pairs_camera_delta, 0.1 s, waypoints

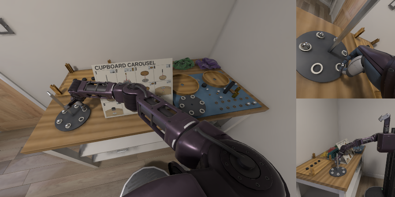R -392 49 588, 1 67 75, -88 -35 33, 7, tips 13 25 104, 13 52 105, 6 38 52, -8 35 47, -18 35 42. Base. Head -26 49. Camera 523, 0 -66 -75

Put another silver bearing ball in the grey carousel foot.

position x=-3 y=+7 z=+14 rotation rx=+0.3 ry=+0.2 rz=+0.8 grip=-7 thumb thumb_x=+1 thumb_y=+3 thumb_z=+0 index index_x=+1 index_y=-3 index_z=+0 middle middle_x=+0 middle_y=+0 middle_z=+0 ring ring_x=+0 ring_y=-1 ring_z=+1 little little_x=+0 little_y=+0 little_z=+0 | base forward=+0 left=+0 turn_left=+0.0 | head pan=+0.3 tilt=-0.1
